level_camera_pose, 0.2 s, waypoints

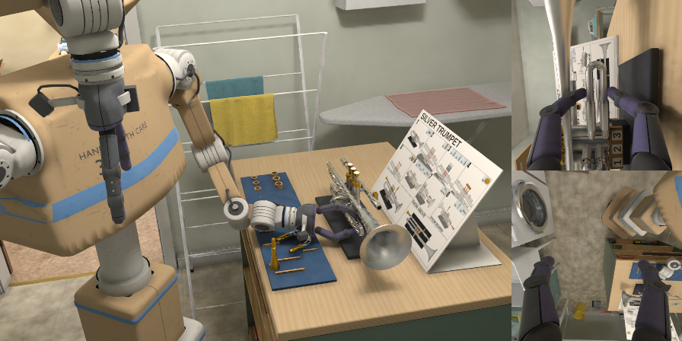R -200 304 595, 0 100 0, -17 0 99, 126, tips 0 -74 146, 0 74 147. L 212 709 1095, 98 4 -18, -4 100 -1, 29, tips 0 23 146, 0 -22 146. Base. Camera 784, -3 44 90, 100 6 0
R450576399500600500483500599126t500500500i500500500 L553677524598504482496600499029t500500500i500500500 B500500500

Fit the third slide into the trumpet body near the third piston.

L553677524598504482496600499027
